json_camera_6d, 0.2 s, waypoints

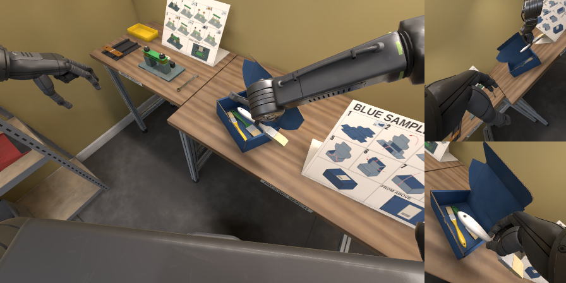R 152 -63 555, -6 51 86, 65 -63 43, 5, tips 15 30 104, 22 48 105, 6 48 104, -8 36 47, -18 35 43. L -298 -108 392, 13 43 90, -70 68 -22, 60, tips 12 -3 105, 20 -75 106, 5 -76 106, -8 -34 55, -18 -33 50. Base. Head 6 57. Camera 627, 0 -54 -84
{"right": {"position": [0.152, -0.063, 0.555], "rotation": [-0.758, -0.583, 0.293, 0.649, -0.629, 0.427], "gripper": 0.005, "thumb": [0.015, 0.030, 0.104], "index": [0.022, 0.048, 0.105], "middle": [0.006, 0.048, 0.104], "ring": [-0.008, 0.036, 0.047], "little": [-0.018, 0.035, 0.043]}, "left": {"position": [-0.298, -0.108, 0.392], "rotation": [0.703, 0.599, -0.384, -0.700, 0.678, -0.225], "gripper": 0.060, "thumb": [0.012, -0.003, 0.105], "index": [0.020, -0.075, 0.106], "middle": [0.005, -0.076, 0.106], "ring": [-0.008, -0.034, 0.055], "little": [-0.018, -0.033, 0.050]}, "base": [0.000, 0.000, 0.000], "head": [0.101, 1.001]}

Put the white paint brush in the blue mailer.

{"right": {"position": [0.141, -0.086, 0.622], "rotation": [-0.718, -0.622, 0.311, 0.693, -0.604, 0.394], "gripper": 0.000, "thumb": [0.016, 0.064, 0.086], "index": [0.017, 0.033, 0.098], "middle": [0.004, 0.030, 0.093], "ring": [-0.008, 0.036, 0.047], "little": [-0.018, 0.034, 0.044]}, "left": {"position": [-0.297, -0.108, 0.392], "rotation": [0.697, 0.606, -0.383, -0.707, 0.670, -0.226], "gripper": 0.060, "thumb": [0.012, -0.003, 0.105], "index": [0.020, -0.076, 0.106], "middle": [0.005, -0.076, 0.106], "ring": [-0.008, -0.034, 0.054], "little": [-0.018, -0.033, 0.048]}, "base": [0.000, 0.000, 0.000], "head": [0.101, 1.001]}
